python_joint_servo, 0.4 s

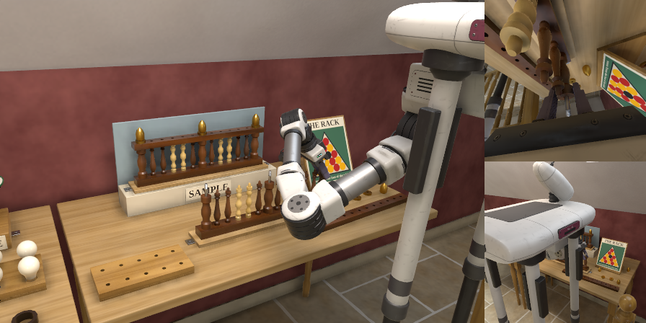R joints -87 61 83 130 80 94 -126, 563 18 129, -7 -56 -83, 99 -13 1, 29. Torso joints 632. Base. Camera -353 861 635, 80 -47 -36, -50 -87 3
arm.servo_j([-1.524, 1.062, 1.440, 2.269, 1.397, 1.647, -2.206])
arm.gripper.move(0.029)
torso.move(0.632)
base.move(0.000, 0.000, 0.000)

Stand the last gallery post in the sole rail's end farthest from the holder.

arm.servo_j([-1.521, 1.061, 1.445, 2.268, 1.399, 1.648, -2.199])
arm.gripper.move(0.046)
